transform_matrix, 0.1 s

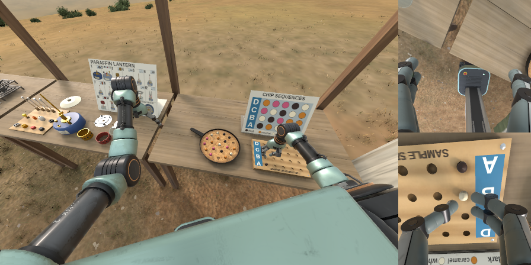R 407 -520 69, 0 -1 -100, 42 91 -1, 18, tips 0 -18 145, 12 17 146, -12 16 146. L 628 150 267, 0 0 -100, 0 -100 0, 126, tips 0 75 145, 12 -74 147, -12 -74 147. Base. Camera 127 -20 793, 59 -14 -79, -23 -97 0
right matrix: -0.910 0.415 0.000 0.407 0.415 0.910 -0.008 -0.520 -0.004 -0.007 -1.000 0.069; gripper: 0.018; thumb: 0.000 -0.018 0.145; index: 0.012 0.017 0.146; middle: -0.012 0.016 0.146
left matrix: 1.000 0.001 -0.002 0.628 0.001 -1.000 0.001 0.150 -0.002 -0.002 -1.000 0.267; gripper: 0.126; thumb: 0.000 0.075 0.145; index: 0.012 -0.074 0.147; middle: -0.012 -0.074 0.147
base: 0.000 0.000 0.000

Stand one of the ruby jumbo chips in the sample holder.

right matrix: -0.913 0.407 0.001 0.421 0.407 0.913 0.002 -0.497 -0.001 0.002 -1.000 0.084; thumb: 0.000 -0.018 0.146; middle: -0.012 0.017 0.147
left matrix: 1.000 0.001 -0.002 0.628 0.001 -1.000 0.002 0.150 -0.002 -0.002 -1.000 0.267
